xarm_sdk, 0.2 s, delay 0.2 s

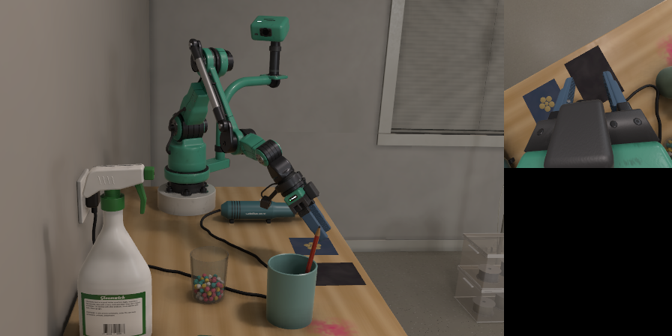R 439 -73 84, 60 22 -77, 42 -91 7, 43. Camera 956 -952 489, -60 75 -27, 78 63 4
arm.set_servo_cartesian([438.8, -73.5, 83.5, 174.9, -39.4, 27.9])
arm.set_gripper_position(485)

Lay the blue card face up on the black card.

arm.set_servo_cartesian([389.5, -22.7, 57.4, 177.5, -27.3, 38.8])
arm.set_gripper_position(552)
